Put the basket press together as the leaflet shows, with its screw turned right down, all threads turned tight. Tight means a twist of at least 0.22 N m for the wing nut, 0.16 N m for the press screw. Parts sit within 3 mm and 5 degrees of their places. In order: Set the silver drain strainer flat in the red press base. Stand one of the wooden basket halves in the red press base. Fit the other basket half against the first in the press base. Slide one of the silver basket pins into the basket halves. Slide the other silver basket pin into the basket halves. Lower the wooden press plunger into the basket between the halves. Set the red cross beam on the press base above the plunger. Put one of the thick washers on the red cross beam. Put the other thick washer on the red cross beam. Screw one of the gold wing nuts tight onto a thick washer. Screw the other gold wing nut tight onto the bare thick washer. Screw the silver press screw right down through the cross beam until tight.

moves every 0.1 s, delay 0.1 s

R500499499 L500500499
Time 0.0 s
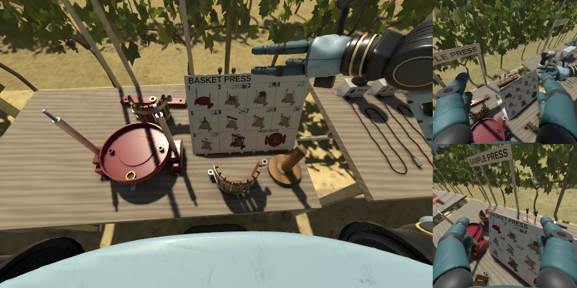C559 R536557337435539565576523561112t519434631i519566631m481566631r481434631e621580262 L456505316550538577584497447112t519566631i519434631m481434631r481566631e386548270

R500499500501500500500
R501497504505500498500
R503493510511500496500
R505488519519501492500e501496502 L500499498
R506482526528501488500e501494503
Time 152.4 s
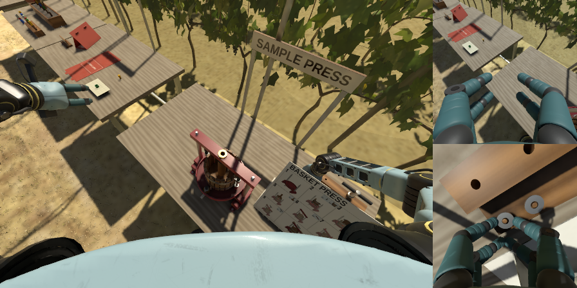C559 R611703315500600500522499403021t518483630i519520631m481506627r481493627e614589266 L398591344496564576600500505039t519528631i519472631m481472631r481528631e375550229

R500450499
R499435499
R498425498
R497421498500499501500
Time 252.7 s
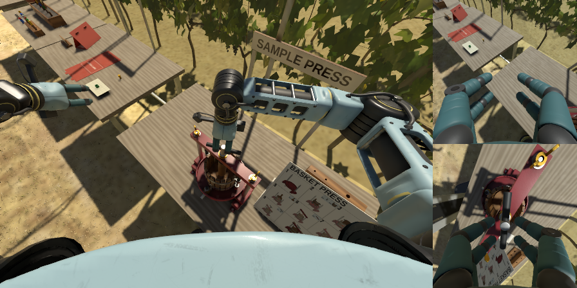C559 R509620318500600500521500598031t519477631i519523631m481523631r481477631e584570301 L398591344496564576600500505039t519528631i519472631m481472631r481528631e376550229

hold
hold
hold
hold
R502507498
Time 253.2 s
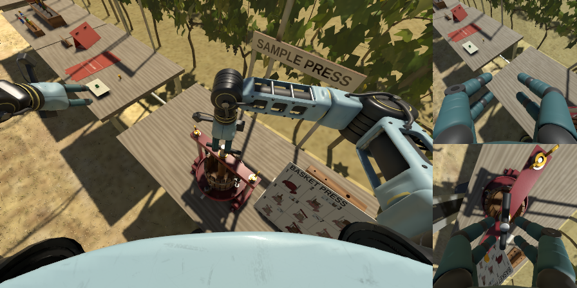C559 R509620319500600500521500598031t519477631i519523631m481523631r481477631e584570302 L398591344496564576600500505039t519528631i519472631m481472631r481528631e376550229

R502514498t500506500i500494500m500495500r500505500
R502519498
R501518499t500506500i500494500m500495500r500505500
R501512499t500506500i500494500m500495500r500505500
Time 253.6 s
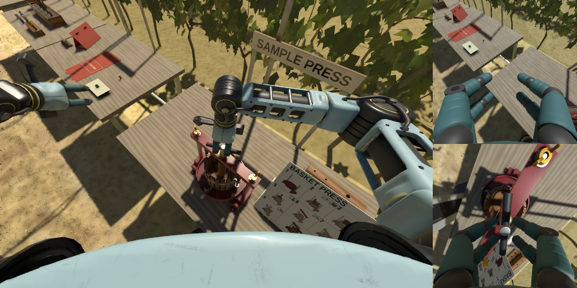C559 R509625318500600500521500598021t519482631i519519631m481520631r481481631e584571301 L398591344496564576600500505039t519528631i519472631m481472631r481528631e376550229

Rt500506500i500494500m500495500r500505500
Rt500506500i500494500m500495500r500505500
Rt500506500i500499500m500495500r500501500
Rt500501499i500500499m500495500
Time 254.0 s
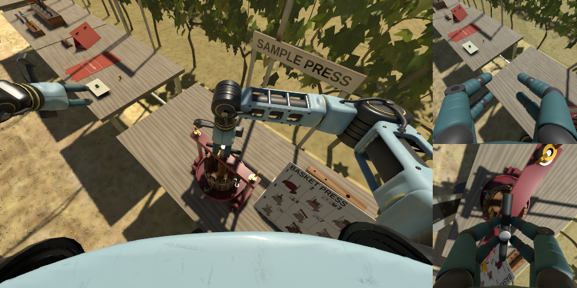C559 R509627319500600500521500598012t519487632i519515632m481515631r481484632e584573301 L398591344496564576600500505039t519528631i519472631m481472631r481528631e376550229

Rt500500499m500495500
R502500499500503500500t500511495i500482493m500486494r500516494
R502500499500507500500t500521490i500469484m500474485r500529485
R501500499500514500500t500528484i500461475m500465475r500538475
R501499499500520500500i500463476
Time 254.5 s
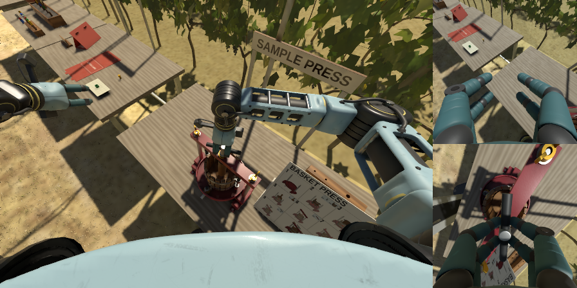C559 R509627318500600500524500597009t519489631i519514631m481511631r481486631e584573301 L398591344496564576600500505039t519528631i519472631m481472631r481528631e376550229

R501499499500524500500
R501498499500526500500t500526485r500536477
R501498499500526500500
R501498499500526500500
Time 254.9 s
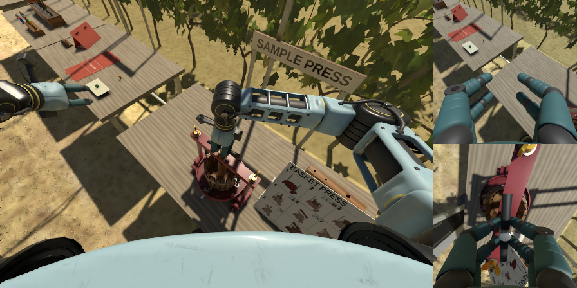C559 R509627318500600500548500587008t519489631i519513631m481511631r481487631e583574300 L398591343496564576600500505039t519528631i519472631m481472631r481528631e376550229

R502498499501526500500
R502498499501525500500
R502498499500521500500
R502498499500515500500
